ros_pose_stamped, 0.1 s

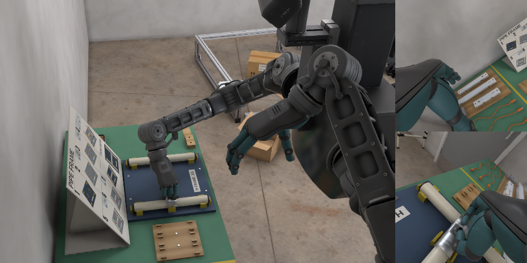R 426 -199 802, 1 -2 -100, -29 96 -2, 4, tips 18 33 107, 18 62 108, 6 43 74, -10 40 66. L 293 246 1296, 0 0 -100, -100 0 0, 96, tips 15 12 123, 21 -106 124, 4 -106 125, -13 -107 122. Base. Camera 544 908 1848, -15 -80 -58, -99 17 2
right_pose: {position: {x: 0.4257, y: -0.1991, z: 0.8019}, orientation: {x: -0.145, y: 0.989, z: -0.009, w: 0.002}}
right_gripper: {position: 0.0043}
right_thumb: {thumb_x: 0.0179, thumb_y: 0.0333, thumb_z: 0.1066}
right_index: {index_x: 0.0179, index_y: 0.0617, index_z: 0.1084}
right_middle: {middle_x: 0.0064, middle_y: 0.0434, middle_z: 0.0739}
right_ring: {ring_x: -0.0098, ring_y: 0.0402, ring_z: 0.0659}
left_pose: {position: {x: 0.2929, y: 0.2462, z: 1.2962}, orientation: {x: -0.707, y: 0.707, z: -0.002, w: 0.000}}
left_gripper: {position: 0.0960}
left_thumb: {thumb_x: 0.0151, thumb_y: 0.0120, thumb_z: 0.1231}
left_index: {index_x: 0.0211, index_y: -0.1057, index_z: 0.1242}
left_middle: {middle_x: 0.0040, middle_y: -0.1063, middle_z: 0.1253}
left_ring: {ring_x: -0.0125, ring_y: -0.1068, ring_z: 0.1216}
base: {forward: 0.0000, left: 0.0000, turn_left: 0.000}

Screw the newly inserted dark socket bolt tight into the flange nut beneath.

right_pose: {position: {x: 0.4257, y: -0.1991, z: 0.8009}, orientation: {x: -0.145, y: 0.989, z: -0.009, w: 0.002}}
right_gripper: {position: 0.0000}
right_thumb: {thumb_x: 0.0179, thumb_y: 0.0373, thumb_z: 0.1066}
right_index: {index_x: 0.0189, index_y: 0.0557, index_z: 0.1084}
right_middle: {middle_x: 0.0063, middle_y: 0.0441, middle_z: 0.0734}
right_ring: {ring_x: -0.0098, ring_y: 0.0402, ring_z: 0.0660}
base: {forward: 0.0001, left: 0.0000, turn_left: 0.000}
